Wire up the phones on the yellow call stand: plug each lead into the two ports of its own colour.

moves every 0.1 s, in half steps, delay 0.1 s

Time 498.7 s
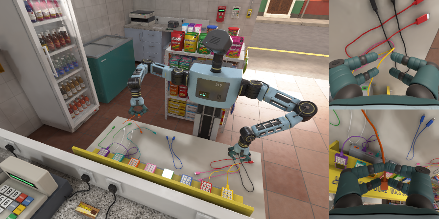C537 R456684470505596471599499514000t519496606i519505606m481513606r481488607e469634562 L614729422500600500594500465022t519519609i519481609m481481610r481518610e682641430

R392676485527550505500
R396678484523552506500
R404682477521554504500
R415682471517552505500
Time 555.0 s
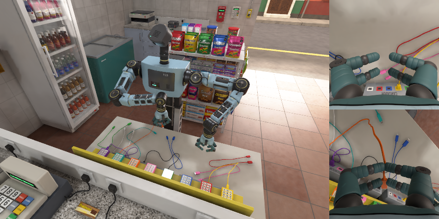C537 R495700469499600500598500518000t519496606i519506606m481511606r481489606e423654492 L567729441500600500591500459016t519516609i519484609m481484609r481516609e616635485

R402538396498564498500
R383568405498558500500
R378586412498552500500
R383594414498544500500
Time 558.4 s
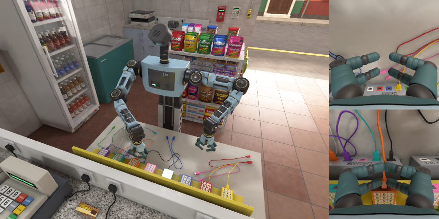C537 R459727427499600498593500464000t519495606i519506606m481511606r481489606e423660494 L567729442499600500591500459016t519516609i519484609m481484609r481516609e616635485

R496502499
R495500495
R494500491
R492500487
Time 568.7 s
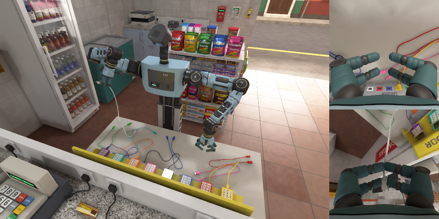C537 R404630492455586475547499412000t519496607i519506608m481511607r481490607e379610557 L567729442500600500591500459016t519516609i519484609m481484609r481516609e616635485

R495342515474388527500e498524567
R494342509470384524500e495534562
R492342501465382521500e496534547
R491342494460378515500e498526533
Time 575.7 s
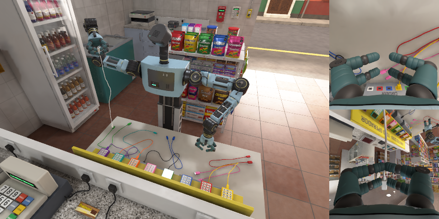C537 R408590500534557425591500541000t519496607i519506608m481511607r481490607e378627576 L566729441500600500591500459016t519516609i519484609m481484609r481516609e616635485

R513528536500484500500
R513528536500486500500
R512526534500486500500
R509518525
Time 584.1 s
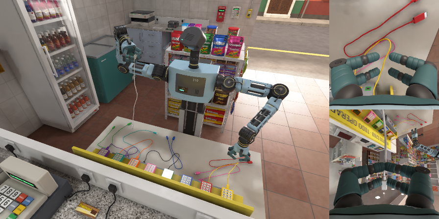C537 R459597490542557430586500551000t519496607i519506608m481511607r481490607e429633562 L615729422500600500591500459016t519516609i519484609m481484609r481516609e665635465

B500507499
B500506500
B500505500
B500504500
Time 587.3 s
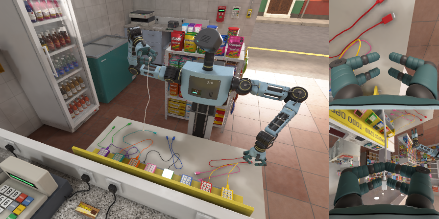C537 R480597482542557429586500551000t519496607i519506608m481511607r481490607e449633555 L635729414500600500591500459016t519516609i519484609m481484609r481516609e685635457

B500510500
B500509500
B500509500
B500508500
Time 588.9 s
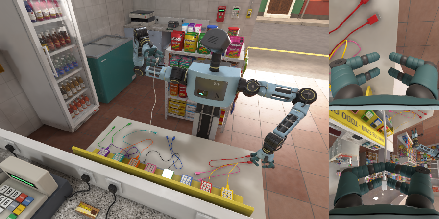C537 R489597478542557429586500551000t519496607i519506608m481511607r481490607e460633550 L645729410500600500591500459016t519516609i519484609m481484609r481516609e696635452

hold
hold
hold
hold
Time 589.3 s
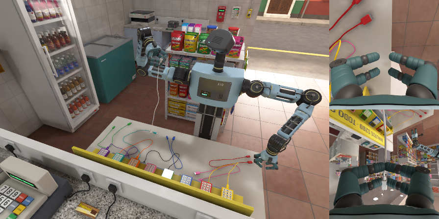C537 R495596476541558429586500551000t519496607i519506608m481511607r481490607e462633550 L649730408499600500591501459016t519516609i519484609m481484609r481516609e698635451

hold
hold
hold
hold
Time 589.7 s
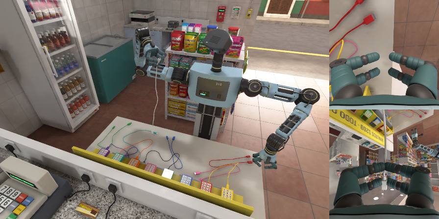C537 R492597477542557429586500551000t519496607i519506608m481511607r481490607e462633550 L647729409500600500591500459016t519516609i519484609m481484609r481516609e698635452

hold
hold
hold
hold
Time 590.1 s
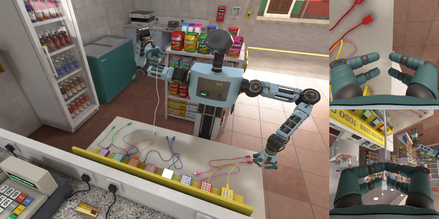C537 R492597477542557429586500551000t519496607i519506608m481511607r481490607e462633550 L648729409500600500591500459016t519516609i519484609m481484609r481516609e698635452

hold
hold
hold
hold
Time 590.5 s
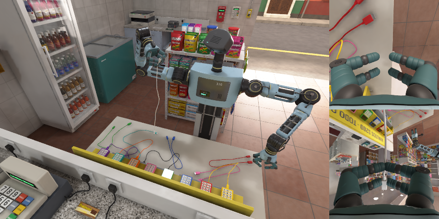C537 R493597477542557429586500551000t519496607i519506608m481511607r481490607e462633550 L648729409500600500591500459016t519516609i519484609m481484609r481516609e698635452

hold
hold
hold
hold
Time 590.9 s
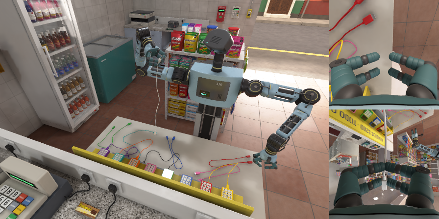C537 R493597477542557429586500551000t519496607i519506608m481511607r481490607e462633550 L648729409500600500591500459016t519516609i519484609m481484609r481516609e698635452

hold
R502524500505500503500
R503554495509500506500
R506594479518500511500
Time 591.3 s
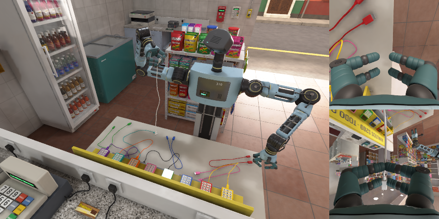C537 R493598477541558430586500551000t519496607i519506608m481511607r481490607e462634551 L648729409500600500591500459016t519516609i519484609m481484609r481516609e698635452

R507624460525502516500
R512646431530504519500
R515658406532508521500
R523660382534512518500
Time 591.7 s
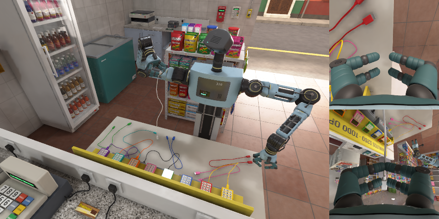C537 R493615471536568437587500550000t519496607i519506608m481511607r481490607e463637553 L648729409500600500591500459016t519516609i519484609m481484609r481516609e698635452

R533658370534516518500
R549654367531520517500
R565652374531522517500e475438360
R584656393531524515500e486444342
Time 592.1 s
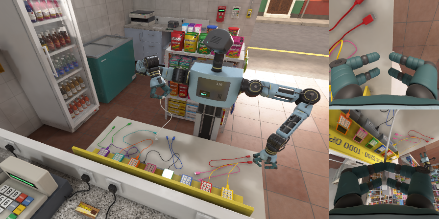C537 R499645448523584451591499542000t519496607i519506608m481511607r481490607e458628537 L648729409500600500591500459016t519516609i519484609m481484609r481516609e698635452

R599660417531526515500e502448331
R608670446533532512500e519464324
R610678470532538510500e535486321
R605684483534548508500e553504320
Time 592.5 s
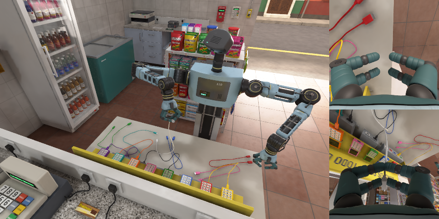C537 R514671435510594466596500527000t519496607i519506608m481511607r481490607e460621509 L648729409500600500591500459016t519516609i519484609m481484609r481516609e698635452

R595690485534558506500
R585694476533564502500
R575696466530566499500
R565698454528564497500e598606379
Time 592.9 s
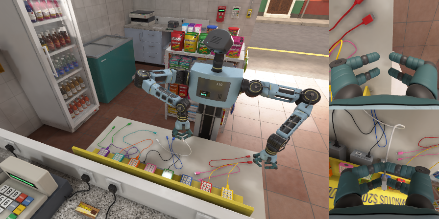C537 R528702432499599484600500496000t519496607i519506608m481511607r481490607e471629481 L648729409500600500591500459016t519516609i519484609m481484609r481516609e698635452

R552694442524556496500e599614405
R535680437515542495500e595612430
R519660436508526497500e585604454
R504622446e568578471
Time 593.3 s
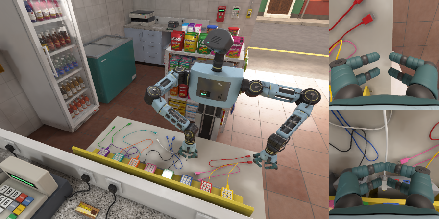C537 R537733422499600499595501467000t519496607i519506608m481511607r481490607e487647468 L648729408500600500591500459016t519516609i519484609m481484609r481516609e698635452

R496586458
R493548473
R495524485
R497510492
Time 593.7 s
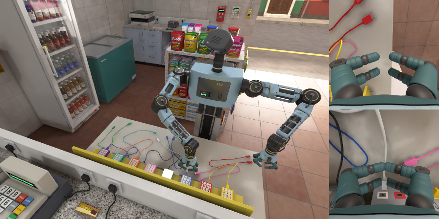C537 R536748416499600500593501464000t519496607i519506608m481511607r481490607e493654466 L648729409500600500591500459016t519516609i519484609m481484609r481516609e698635452

hold
hold
hold
hold
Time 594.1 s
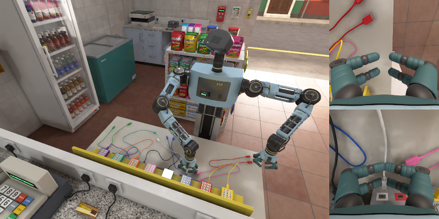C537 R536748415499600499593500464000t519496607i519506608m481511607r481490607e494654466 L648729409500600500591500459016t519516609i519484609m481484609r481516609e698635452

hold
R498498502
R496498503
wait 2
R498498502
hold
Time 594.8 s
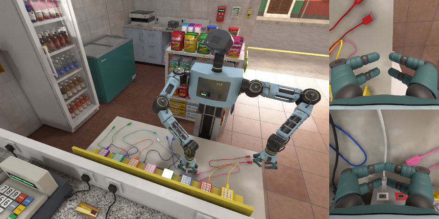C537 R536748415499600499593500464000t519496607i519506608m481511607r481490607e493654466 L648729409500600500591500459016t519516609i519484609m481484609r481516609e698635452

hold
R494498499504500497500
R489498494506502497500
R485498482
R482498471
R484498470
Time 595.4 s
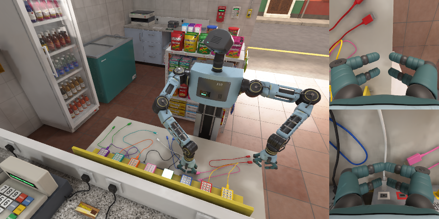C537 R535748414500600501593500463000t519496607i519506608m481511607r481490607e494655466 L648729409500600500591500459016t519516609i519484609m481484609r481516609e698635452

R488500478
R493498483
R494498487
R492498487
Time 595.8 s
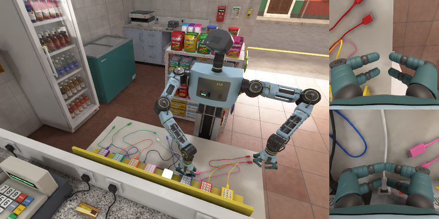C537 R533748409501600502593500463000t519496607i519506608m481511607r481490607e496656465 L648729409500600500591500459016t519516609i519484609m481484609r481516609e698635452

R491498483
R491500481
R488500480
R489500482
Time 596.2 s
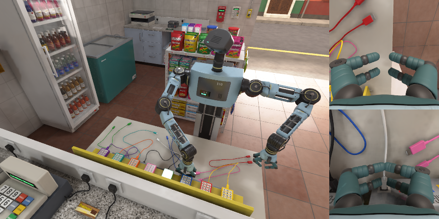C537 R532748408500600501593500463000t519496607i519506608m481511607r481490607e498657464 L648729409499600500591500459016t519516609i519484609m481484609r481516609e698635452

hold
hold
hold
hold
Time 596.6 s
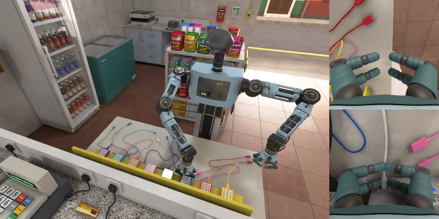C537 R532748407500600501593500463000t519496607i519506608m481511607r481490607e498657464 L648729409499600500591500459016t519516609i519484609m481484609r481516609e698635452

R496498499
R499498504t500514486i500479477
R499498506t500509491i500484484m500484486r500516485
Rt500498498i500498496m500495496r500505496
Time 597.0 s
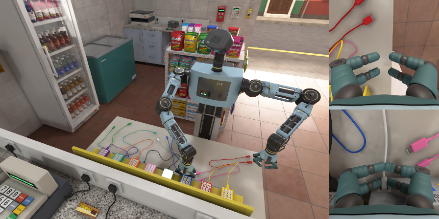C537 R532748407500600501593500463000t519496607i519506608m481511607r481490607e497656464 L648729409500600500591500459016t519516609i519484609m481484609r481516609e698635451

Rt500489502i500509501m500504502r500496502
Rt500488502i500511501m500506502r500494502
Rt500489502i500512502r500494502
Rt500496501i500506501m500504501
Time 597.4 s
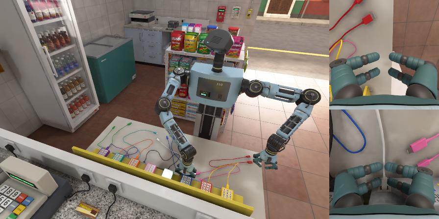C537 R532748407500600501593500463011t519486609i519513608m481515608r481486609e497656465 L648729408500600500591500459016t519516609i519484609m481484609r481516609e698635452

Rm500501500r500499500
Ri500499500
Rt500501500
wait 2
R499472506t500498500i500502500m500501500r500499500
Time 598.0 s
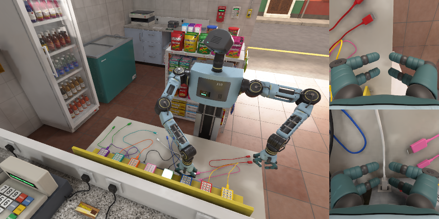C537 R532748408500600501593500463016t519484609i519516609m481517609r481483609e497656465 L648729409500600500591500459016t519516609i519484609m481484609r481516609e698635452

R501448514500504500500e476464500
R504424546500524500500e447444512
R507420582500550500500m500501500r500499500e428438527
R493436621500580500500e409446549
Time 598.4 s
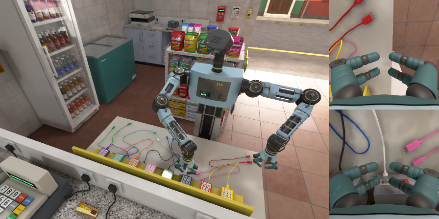C537 R533739413500600501589500454019t519482609i519518609m481517609r481483609e490649466 L648729408499600500591500459016t519516609i519484609m481484609r481516609e698635452

R473456641500600500500e404460566
R446478642502614498500e402476585
R427490633502622498500e404482599
R414496621502626498500
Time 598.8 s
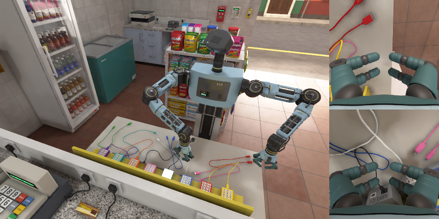C537 R526733434501600499548499412020t519482609i519518609m481518609r481482609e474643479 L648729409499600500591500459016t519516609i519484609m481484609r481516609e698635452

R407498614502626500500
R400500612502626500500
R395502615502624502500
R390510622502622502500
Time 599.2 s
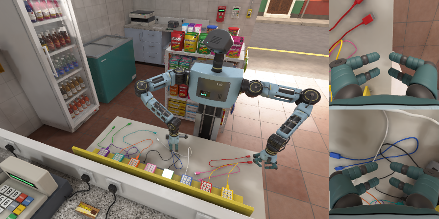C537 R513733450501600499488499401020t519482609i519518609m481518609r481482609e464643494 L648729409499600500591500459016t519516609i519484609m481484609r481516609e698635452

R393522625502616502500
R408548620502602502500
R433570610502580502500
R460576584500550502500
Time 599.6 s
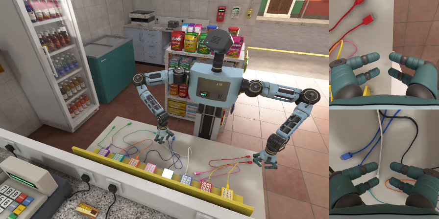C537 R495739472501600499428500431020t519482609i519518609m481518609r481482609e457644525 L648729409500600500591500459016t519516609i519484609m481484609r481516609e698635452

R482566558500526502500
R494544534
R499524518
hold
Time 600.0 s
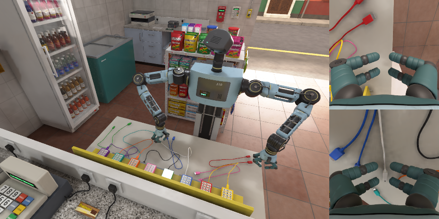C537 R493748479500600500420500440020t519482609i519518609m481518609r481482609e457646528 L648729409500600500591500459016t519516609i519484609m481484609r481516609e698635452

hold
hold
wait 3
R502500500
hold
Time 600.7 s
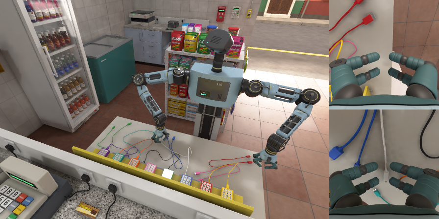C537 R493748479500600500420500439020t519482609i519518609m481518609r481482609e457646528 L648729409500600500591500459016t519516609i519484609m481484609r481516609e698635452

hold
hold
R496510501
R494520499
R492530499
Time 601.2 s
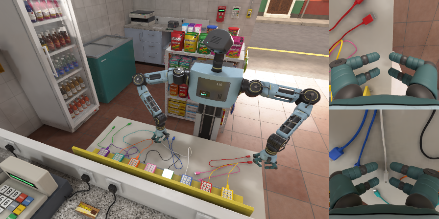C537 R492749479500600500420500439020t519482609i519518609m481518609r481482609e458646527 L648729409500600500591500459016t519516609i519484609m481484609r481516609e698635452

R494534501
R498530502
R498524502
R500516502500498500500
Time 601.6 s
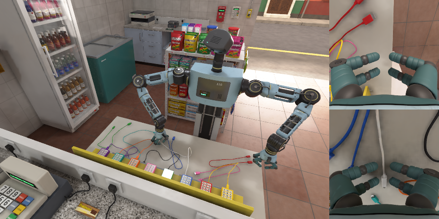C537 R492754479500600500420500439020t519482609i519518609m481518609r481482609e458648524 L648729409500600500591500459016t519516609i519484609m481484609r481516609e698635452

hold
Rt500504500i500495500m500495500r500504500
Rt500504501i500496501m500496501r500504501
Rt500504501i500496501m500496501r500504501
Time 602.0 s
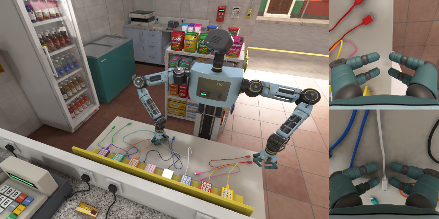C537 R492755479500600500421500439016t519484608i519516608m481516608r481484608e458649524 L648729409500600500591500459016t519516609i519484609m481484609r481516609e698635452

Rt500504501i500496501m500496501r500504501
Rt500504501i500496501m500496501r500504501
Rt500504501i500496501m500500501r500500501
Rt500504501i500496501m500501501r500499501
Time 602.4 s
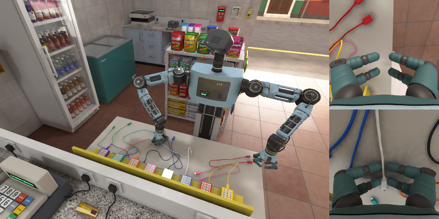C537 R492755479500600500421500439007t519489608i519512608m481513608r481487608e458649524 L648729409500600500591500459016t519516609i519484609m481484609r481516609e698635452

Rt500504501i500496501
Rt500504501i500496501
Rt500505501i500495501
Rt500503498i500495497m500494497r500506497
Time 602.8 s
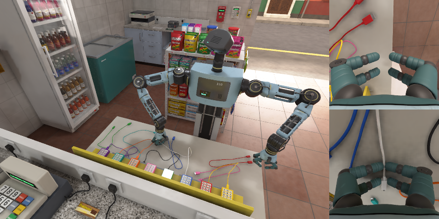C537 R492755479500600500421500439000t519493609i519509609m481513609r481487609e458648524 L648729409500600500591500459016t519516609i519484609m481484609r481516609e698635452

Rt500510491i500485487m500484488r500516488
Rt500515485i500478476m500477478r500523478
Rt500516484i500477475m500477476r500523476
Rr500522477
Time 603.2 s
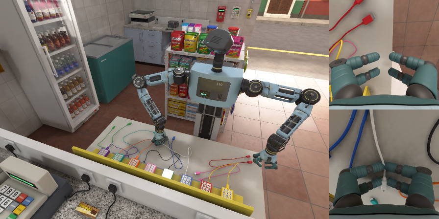C537 R492755479500600500421500439000t519494607i519507607m481511607r481490607e458649524 L648729409500600500591500459016t519516609i519484609m481484609r481516609e698635452

Rt500514486i500479477m500478478r500522478
Ri500479478
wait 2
R502478500500498500500
R503448493500490500500t500514487
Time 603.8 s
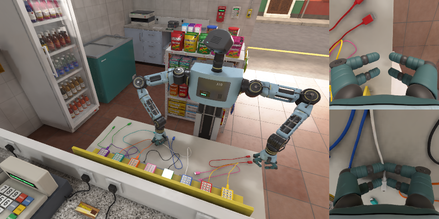C537 R492755479500600500421500439000t519494607i519506607m481511607r481490607e458649524 L648729409500600500591500459016t519516609i519484609m481484609r481516609e698635452

R507408481500466500500
R510380468500438500500
R514364455500410500500
R515362447500392500500
